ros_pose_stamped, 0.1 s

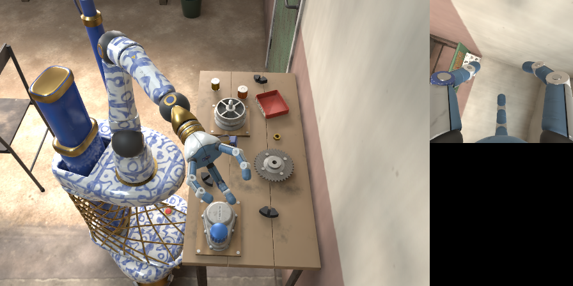R 493 -258 541, 75 -66 -5, -9 -18 98, 83, tips 0 -50 147, 43 25 147, -43 25 147. Base. Camera 590 -625 1202, -20 57 -80, 95 32 0
pose: {position: {x: 0.4927, y: -0.2580, z: 0.5413}, orientation: {x: 0.688, y: 0.231, z: 0.343, w: 0.597}}
gripper: {position: 0.0834}
thumb: {thumb_x: 0.0000, thumb_y: -0.0499, thumb_z: 0.1469}
index: {index_x: 0.0428, index_y: 0.0250, index_z: 0.1465}
middle: {middle_x: -0.0428, middle_y: 0.0250, middle_z: 0.1465}
base: {forward: 0.0000, left: 0.0000, turn_left: 0.000}

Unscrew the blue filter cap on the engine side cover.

pose: {position: {x: 0.4918, y: -0.2735, z: 0.5101}, orientation: {x: 0.744, y: 0.123, z: 0.392, w: 0.527}}
gripper: {position: 0.0838}
thumb: {thumb_x: 0.0000, thumb_y: -0.0498, thumb_z: 0.1469}
index: {index_x: 0.0431, index_y: 0.0255, index_z: 0.1468}
middle: {middle_x: -0.0431, middle_y: 0.0255, middle_z: 0.1468}
base: {forward: -0.0001, left: -0.0002, turn_left: 0.000}
